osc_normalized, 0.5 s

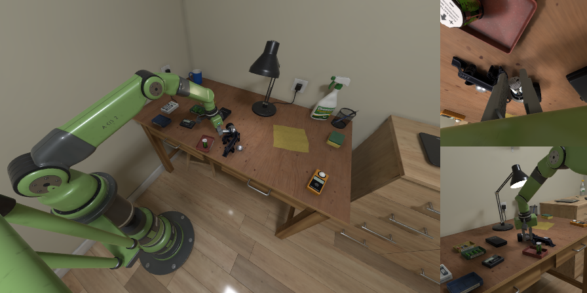R 569 -142 39, 11 -23 -97, 57 81 -13, 23. Camera 66 -441 631, 55 32 -77, 51 -86 0

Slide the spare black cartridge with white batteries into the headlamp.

[0.025, -0.024, -0.013, 0.000, 0.000, 0.000, 1.00]
